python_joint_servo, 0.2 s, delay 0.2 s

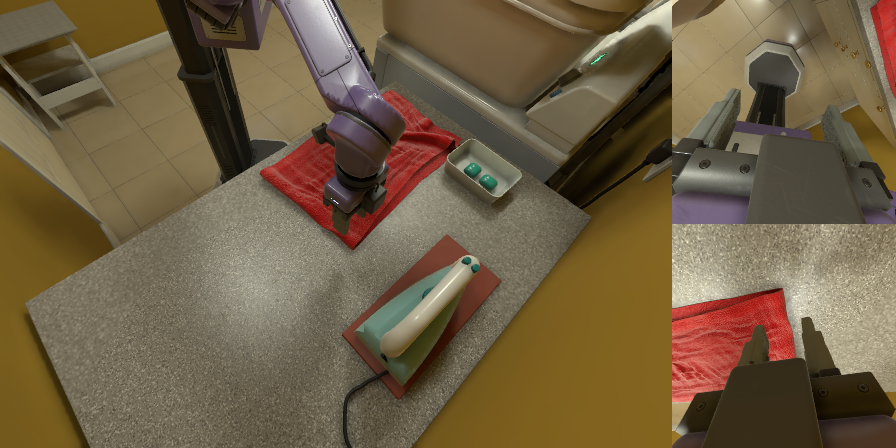R joints 144 34 -50 61 34 -85 4, 387 -707 112, 0 0 -100, -63 -77 0, 40. L joints 140 13 85 87 96 122 -147, 358 -29 310, 0 0 -100, 0 -100 0, 94. Torso joints 721. Camera 351 -990 586, 2 49 -87, 100 5 5
right.servo_j([2.512, 0.594, -0.866, 1.071, 0.598, -1.482, 0.066])
right.gripper.move(0.040)
left.servo_j([2.443, 0.232, 1.481, 1.525, 1.678, 2.135, -2.557])
left.gripper.move(0.094)
torso.move(0.721)

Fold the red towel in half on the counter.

right.servo_j([2.499, 0.620, -0.850, 1.083, 0.601, -1.447, 0.045])
left.servo_j([2.443, 0.230, 1.480, 1.523, 1.678, 2.136, -2.558])
